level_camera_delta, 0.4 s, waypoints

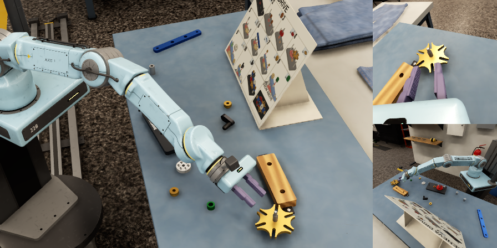R 82 995 845, 67 42 -61, -68 1 -74, 30. Camera 1064, -5 66 75, 100 7 0

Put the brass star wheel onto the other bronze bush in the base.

R507536498500499500500
